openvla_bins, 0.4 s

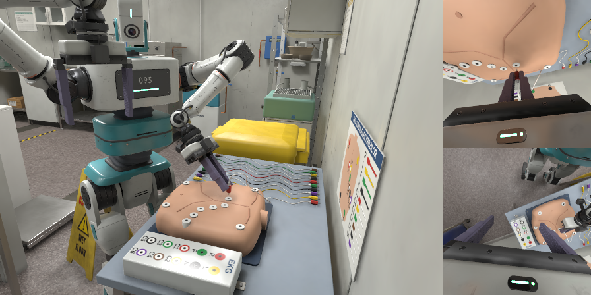R -288 -78 676, -3 94 34, 73 -21 65, 128. L 14 121 898, 58 81 -11, 52 -27 81, 14. Base. Camera 538, 3 -94 -34

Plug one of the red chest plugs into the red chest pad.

128 128 128 128 128 128 255 128 135 131 128 128 128 0 128 128 128
